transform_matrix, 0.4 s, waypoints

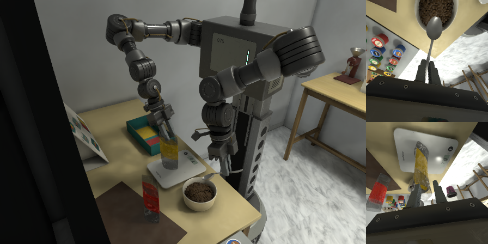R 453 -40 176, -8 48 -87, -98 -18 -1, 31. L 480 264 205, -6 26 -96, -98 -20 1, 8. Base. Camera 1058 604 808, -61 -58 -54, -70 72 3
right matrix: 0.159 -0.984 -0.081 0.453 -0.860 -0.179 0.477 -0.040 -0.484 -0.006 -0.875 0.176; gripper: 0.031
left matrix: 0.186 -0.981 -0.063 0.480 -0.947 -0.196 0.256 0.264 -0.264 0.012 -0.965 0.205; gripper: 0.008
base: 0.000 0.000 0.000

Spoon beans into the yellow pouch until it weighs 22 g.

right matrix: 0.160 -0.984 -0.081 0.453 -0.860 -0.179 0.477 -0.040 -0.484 -0.007 -0.875 0.183; gripper: 0.030
left matrix: 0.186 -0.981 -0.063 0.480 -0.947 -0.196 0.256 0.264 -0.263 0.012 -0.965 0.205; gripper: 0.000
